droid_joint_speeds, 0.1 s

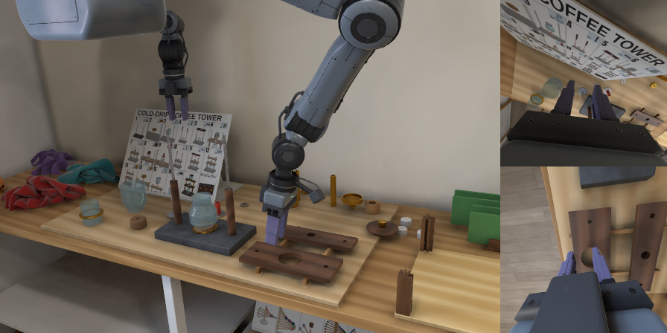R joints 57 51 -123 105 -32 -22 22, 230 -250 101, -10 15 -98, 94 34 -4, 34. L joints 84 56 -112 110 -66 -12 -8, 397 299 287, -1 0 -100, 49 -87 -1, 35. Torso joints 735. Base. Camera -488 -912 611, 66 67 -33, 70 -72 -7

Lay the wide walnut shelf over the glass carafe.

[-0.16, 0.02, -0.07, 0.03, 0.12, -0.59, 0.16, 0.64, -0.01, 0.00, 0.00, 0.00, 0.00, 0.00, 0.00, 0.63, 0.002, 0.000, 0.000, 0.00]
